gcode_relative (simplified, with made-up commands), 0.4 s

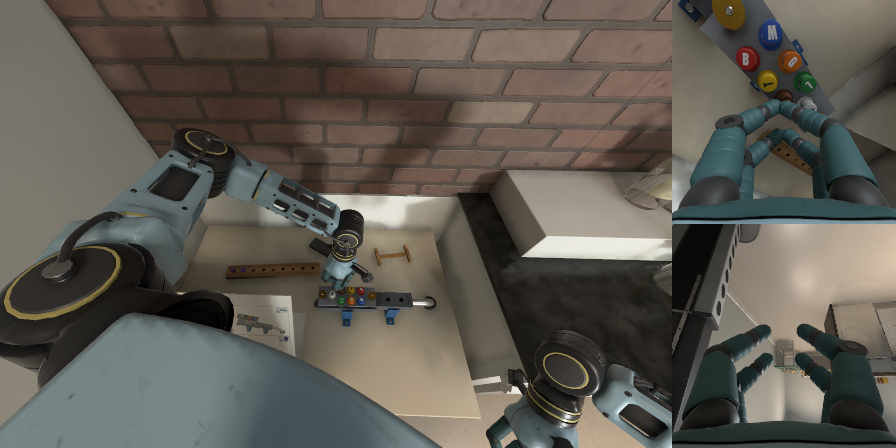R 190 -268 1063, -61 -20 -76, 31 -95 0, 26, tips 18 -21 131, 19 21 131, -19 20 131, -19 -21 131. L 359 174 979, -15 4 -99, -97 20 16, 0, tips 18 1 128, 19 -10 132, -19 -7 131, -19 5 131. Base. Camera 116 37 1617, 52 31 -80, 50 -86 0

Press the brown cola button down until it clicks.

T1 G91 G1 X0.0 Y0.4 Z0.1
T2 G91 G1 X-18.5 Y10.3 Z10.5 A-2.1 B-8.2 C0.1 S0.0
T2 M100 (thumb) 0.1 -1.0 -0.2
T2 M100 (index) 0.0 1.2 -0.1
T2 M100 (ring) 0.0 -1.1 -0.2
